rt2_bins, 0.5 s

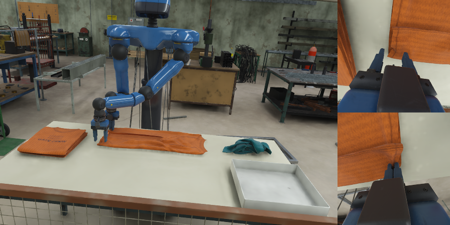R 284 -219 20, 0 0 -100, 0 -100 0, 6. L 492 -225 37, 0 1 -100, 0 100 1, 52. Base. Camera 1822 242 736, -94 -5 -35, -7 100 6

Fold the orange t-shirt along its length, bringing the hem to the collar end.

0 128 128 128 128 128 128 244 126 129 122 142 129 128 123 128 128 128
